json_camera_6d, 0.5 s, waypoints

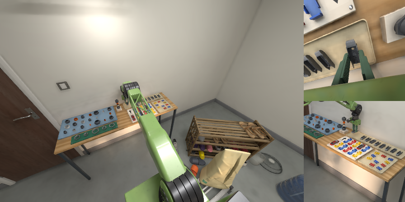R -345 36 1415, 0 79 61, -93 22 -28, 25. Base. Camera 930, 0 -79 -61
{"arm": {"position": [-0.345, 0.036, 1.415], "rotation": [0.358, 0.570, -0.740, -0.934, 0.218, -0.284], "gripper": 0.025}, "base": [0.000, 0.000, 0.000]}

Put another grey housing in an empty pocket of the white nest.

{"arm": {"position": [-0.288, 0.037, 1.393], "rotation": [-0.418, 0.556, -0.718, -0.908, -0.256, 0.331], "gripper": 0.021}, "base": [0.000, 0.000, 0.000]}
